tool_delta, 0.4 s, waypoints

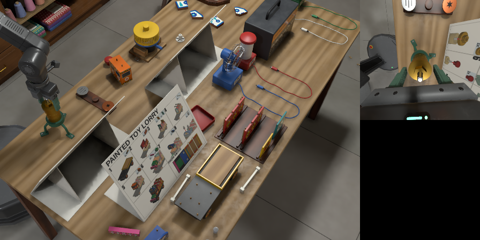R -503 1211 971, 0 100 0, 89 0 -46, 69. Base. Camera 1379, 0 80 59, 100 0 0

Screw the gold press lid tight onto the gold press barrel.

R500500500500500390500
